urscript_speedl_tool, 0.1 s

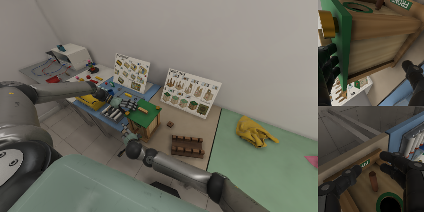R -176 654 312, -30 75 60, -68 -60 41, 31, tips 0 -25 145, 23 23 147, 0 23 147, -23 101 131. L -195 588 480, 81 56 -16, -54 83 13, 110, tips 0 65 145, 23 -63 146, 0 -63 147, -23 -63 147. Base. Head 20 48. Camera 730, 0 75 67, 100 0 0

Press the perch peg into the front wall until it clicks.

speedl(in_tool([0.000, 0.000, 0.000, 0.00, 0.00, 0.00]), a=5) # right
rq_move(212) # right
set_thumb([0.000, 0.000, 0.000]) # right
set_index([0.000, -0.009, 0.000]) # right
set_middle([0.000, 0.000, 0.000]) # right
set_ring([0.000, 0.000, 0.000]) # right
speedl(in_tool([0.000, 0.000, 0.000, 0.00, 0.00, 0.00]), a=5) # left
rq_move(63) # left
set_thumb([0.000, 0.000, 0.000]) # left
set_index([0.000, 0.000, 0.000]) # left
set_middle([0.000, 0.000, 0.000]) # left
set_ring([0.000, 0.000, 0.000]) # left
set_base([0.000, 0.000, 0.00])
set_head([0.00, 0.00])
